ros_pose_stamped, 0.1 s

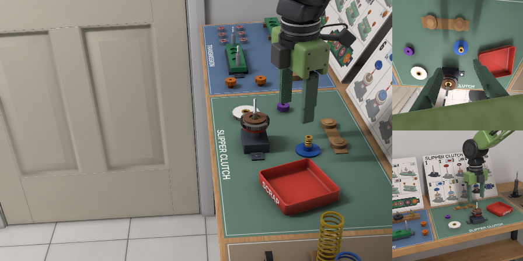R 1003 65 88, 0 0 -100, -13 -99 0, 67. Camera 512 -548 534, 36 77 -53, 89 -46 -6
pose: {position: {x: 1.0029, y: 0.0652, z: 0.0883}, orientation: {x: -0.998, y: 0.065, z: -0.002, w: 0.001}}
gripper: {position: 0.0671}

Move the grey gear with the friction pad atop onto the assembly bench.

pose: {position: {x: 0.9747, y: 0.0935, z: 0.1112}, orientation: {x: -0.999, y: 0.050, z: 0.001, w: 0.001}}
gripper: {position: 0.0681}
